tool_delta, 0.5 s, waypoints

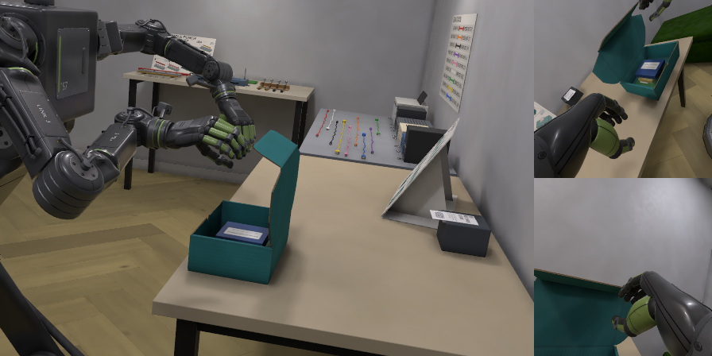R -35 290 1235, 83 56 2, 52 -74 -43, 34, tips 15 22 124, 21 72 125, 4 71 126, -12 72 121, -28 74 109. L -62 365 1599, -4 99 -9, -70 3 71, 35, tips 15 -22 125, 21 -72 126, 4 -72 126, -13 -72 122, -28 -74 109. Base. Camera 1293, 3 26 97, 99 -11 0

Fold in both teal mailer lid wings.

R417514492548513547501t500500500i500501500m500500500r500501500l500501500 L444363465522538451499t500499500i500500500m500500500r500500500l500500500 B500500500
